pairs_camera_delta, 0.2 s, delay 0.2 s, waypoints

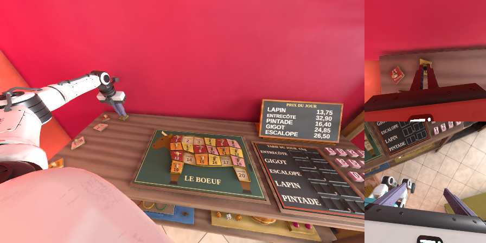R 465 216 46, 0 79 62, 81 36 -46, 128. L -375 -45 771, 1 60 80, 100 3 -3, 11. Base. Head 36 38. Camera 468, 0 -79 -62

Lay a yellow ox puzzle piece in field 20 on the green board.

R: position x=+0 y=+1 z=+0 | L: position x=+0 y=-16 z=-12 rotation rx=+0.2 ry=+0.0 rz=+0.2 grip=-11 | base forward=+0 left=+0 turn_left=+0.0 | head pan=-0.1 tilt=+0.0
